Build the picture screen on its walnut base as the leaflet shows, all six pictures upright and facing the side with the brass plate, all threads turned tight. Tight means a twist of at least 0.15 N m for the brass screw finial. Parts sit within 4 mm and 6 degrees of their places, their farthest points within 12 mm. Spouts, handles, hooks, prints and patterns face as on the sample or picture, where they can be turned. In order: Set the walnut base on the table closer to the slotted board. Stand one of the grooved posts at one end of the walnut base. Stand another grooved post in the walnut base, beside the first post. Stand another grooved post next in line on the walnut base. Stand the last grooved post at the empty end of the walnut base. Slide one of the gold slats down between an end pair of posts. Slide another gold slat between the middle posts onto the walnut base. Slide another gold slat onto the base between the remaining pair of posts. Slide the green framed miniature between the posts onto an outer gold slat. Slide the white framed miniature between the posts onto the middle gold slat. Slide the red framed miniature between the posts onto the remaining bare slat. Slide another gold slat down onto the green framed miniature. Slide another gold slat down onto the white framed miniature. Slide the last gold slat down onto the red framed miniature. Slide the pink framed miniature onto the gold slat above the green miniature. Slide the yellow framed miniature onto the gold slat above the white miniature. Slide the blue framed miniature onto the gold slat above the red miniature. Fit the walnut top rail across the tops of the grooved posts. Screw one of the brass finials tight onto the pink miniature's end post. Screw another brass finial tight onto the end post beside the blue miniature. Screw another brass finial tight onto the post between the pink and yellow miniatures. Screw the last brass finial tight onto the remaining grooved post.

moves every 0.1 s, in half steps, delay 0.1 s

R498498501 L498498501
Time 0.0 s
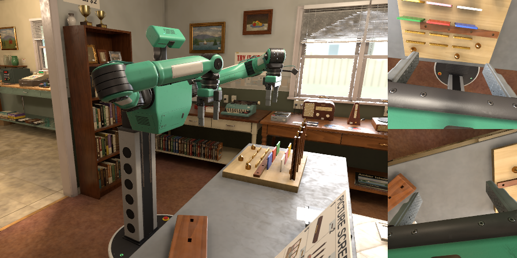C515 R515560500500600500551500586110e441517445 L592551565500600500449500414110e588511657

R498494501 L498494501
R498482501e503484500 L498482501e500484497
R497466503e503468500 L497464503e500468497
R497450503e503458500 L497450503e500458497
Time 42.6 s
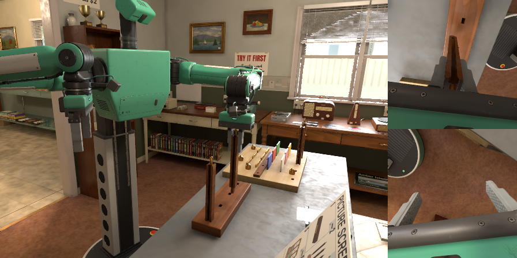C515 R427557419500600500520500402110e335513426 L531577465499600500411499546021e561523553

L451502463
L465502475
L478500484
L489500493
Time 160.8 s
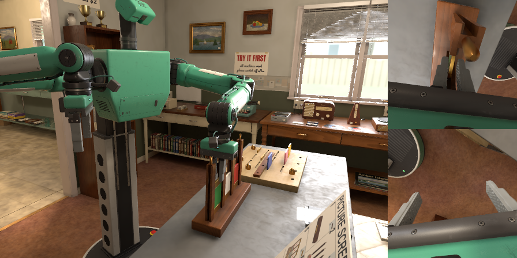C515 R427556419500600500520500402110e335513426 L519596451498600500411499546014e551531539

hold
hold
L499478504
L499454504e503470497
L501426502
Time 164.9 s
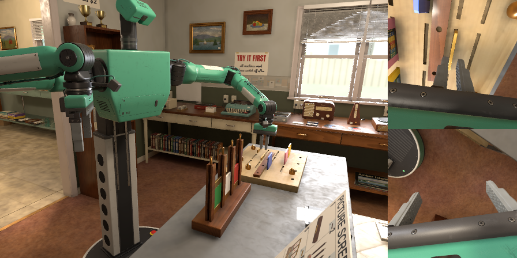C515 R428556419500600500520500402110e335513426 L592614581498600499411499545014e555524660

hold
hold
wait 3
L495496497
hold
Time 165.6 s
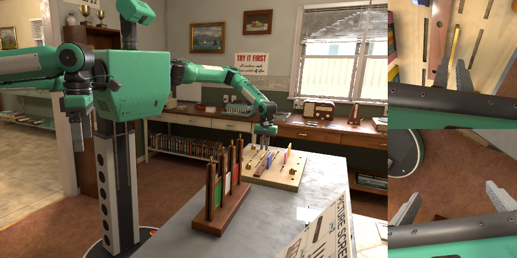C515 R428556419500600500520500402110e335513426 L592615583499600499411499545014e555524661

L497498499
hold
hold
L499510503
L499522503e509498489
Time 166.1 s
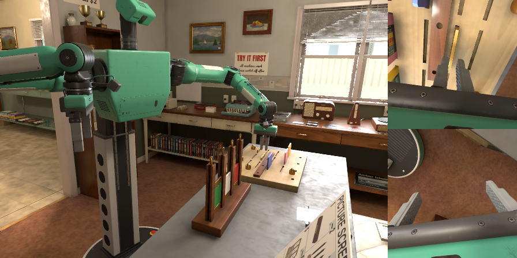C515 R428556419500600500520500402110e335513426 L592615582499600499411499545014e555524660

L499526503e508502487
L500520500499500498500
L499518503
L498514501
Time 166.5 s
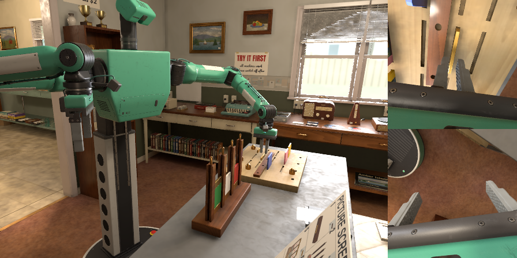C515 R428556419500600500520500402110e335513426 L592620582499600499411499545014e556525659

L498508501
hold
hold
L498498501500500500486
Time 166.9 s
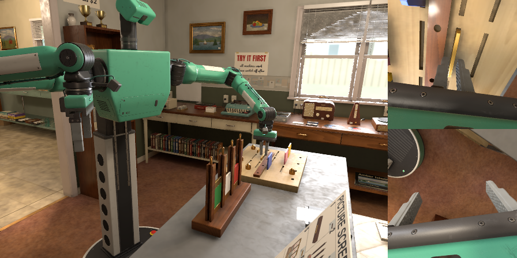C515 R428556419500600500520500402110e335513426 L592622582499600499411500545014e556525658

hold
hold
hold
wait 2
L497480499
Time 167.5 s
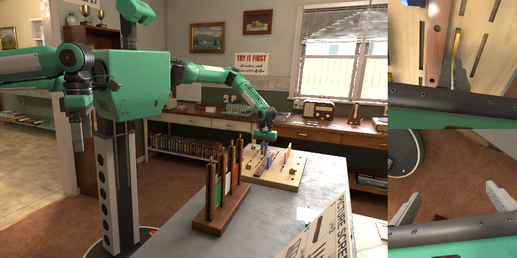C515 R428556419500600500520500402110e335513426 L592622582499600499411500545005e556525658

L494460494
L484448476
L474444456
L463438436
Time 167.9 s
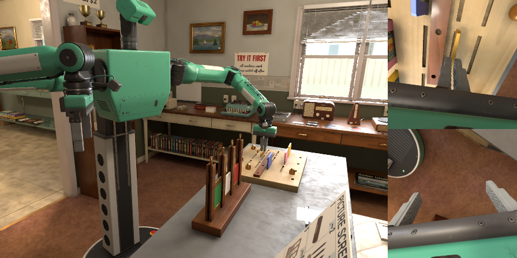C515 R428556419500600500520500402110e335513426 L590614579499600499411500545005e556524659

L458434427
L457432423
L455430424e528490456
L453430423
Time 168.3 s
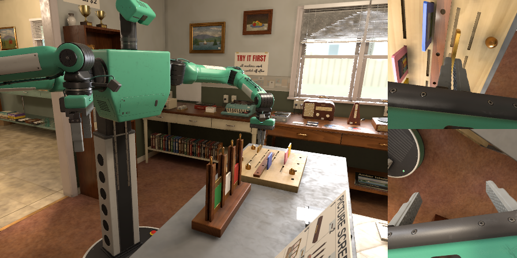C515 R428556419500600500520500402110e335513426 L582600563499600499411500545005e559524653

L455430422
L455432424
L455430424
L455430424
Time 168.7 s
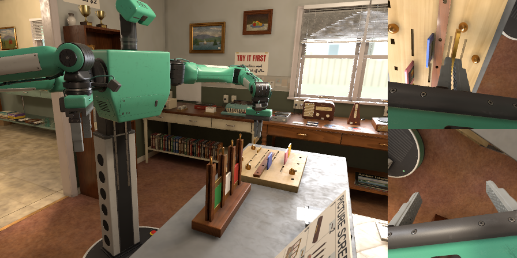C515 R428556419500600500520500402110e335513426 L573586547500600500411500546005e566522642

L455430424
L455430424
L455432424498500501500e522474418
L452438421
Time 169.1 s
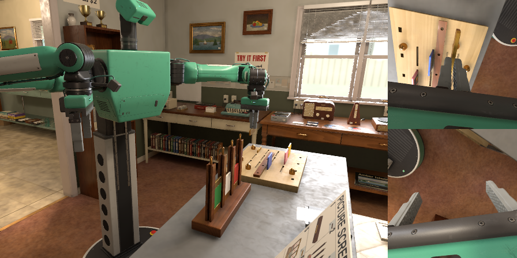C515 R428556419500600500520500402110e335513426 L562569529500600500411500546005e572518622

L449448417
L447466412
L446484408
L445494404e497490390
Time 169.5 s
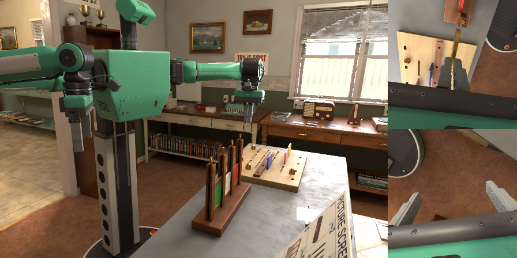C515 R428556419500600500520500402110e335513426 L551562510499600500411500546005e574515600

Re503502497 L445498404
L444498407
L444496407
L448500416
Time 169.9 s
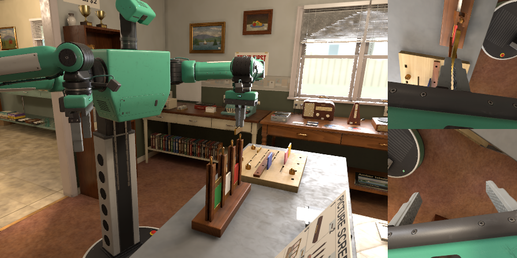C515 R427556419500600500520500402110e335513426 L539562489500600500411500546005e571513577

L456498426
L464502440
L473506454
L480508471
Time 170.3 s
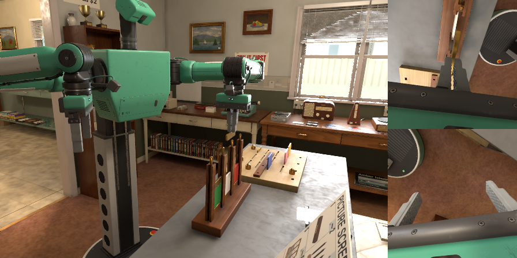C515 R427556419500600500520500402110e335513426 L532562476500600500411500546005e567513565

L486510481
hold
hold
hold
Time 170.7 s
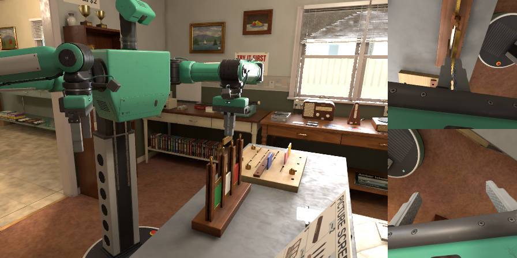C515 R427556419500600500520500402110e335513426 L530564472500600499411500546005e565514559

hold
L501498502
L501506502
L499522503501498502500
L499532504
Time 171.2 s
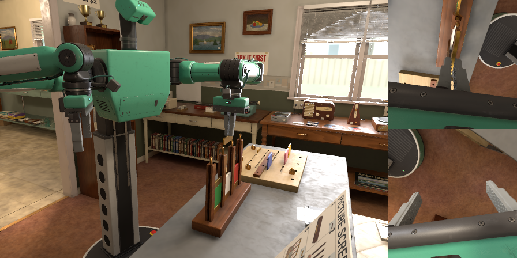C515 R427556419500600500520500402110e335513426 L530564472500600499411500546005e565515559

L499532504
L499526504
L499522503
L501526502
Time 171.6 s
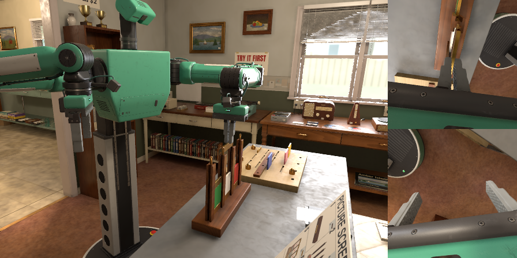C515 R427556419500600500520500402110e335513426 L530571472499600500411499545005e565518560

L501536502
L501544504e496520493
L499548504e496522493
L499550503500500500500e496524495
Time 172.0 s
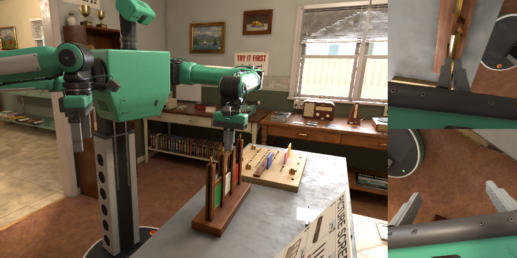C515 R428556419500600500520500402110e335513426 L530580472499600500411499545005e564523559

L499554503e497526497
L501546502e494526494
L501542504e494526494
L501532504e497516499
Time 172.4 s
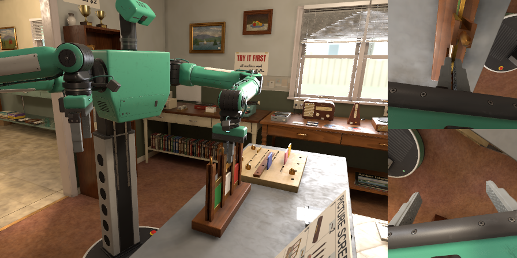C515 R427556419500600500520500402110e335513426 L530590472499600500411499545005e564527559

L499526504e496516495
L499512503500500500510
L499504503500500500509
hold
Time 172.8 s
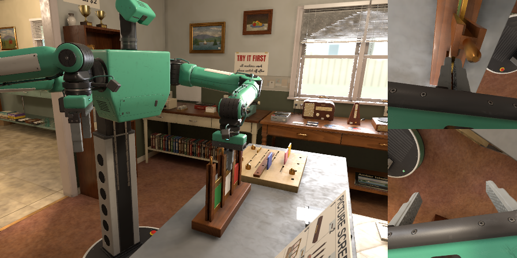C515 R427556419500600500520500402110e335513426 L530595472499600500411499545006e564530559

hold
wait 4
L502498506
hold
hold
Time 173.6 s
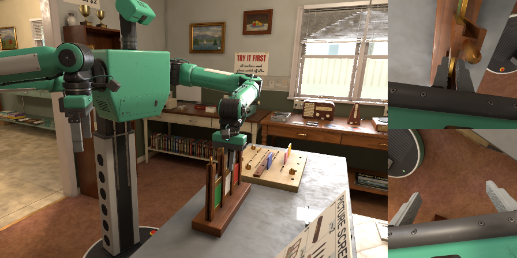C515 R427556419500600500520500402110e335513426 L530596472499600500411499545014e564530559

hold
L501478502
L501454502
L499426504
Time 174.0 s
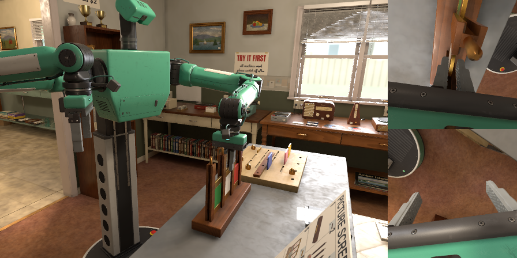C515 R427556419500600500520500402110e335513426 L530593472499600500411499545014e564528559

L499410504
L502404506e505448503
Re506496498 L504414511500500500504
L507430521
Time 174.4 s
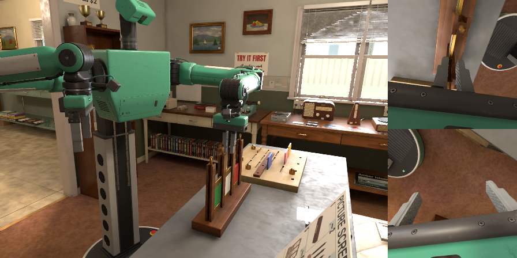C515 R427556419500600500520500402110e335514426 L530577473499600500411499545014e565521560

L512450532
L522476550
L531490566
L539498584
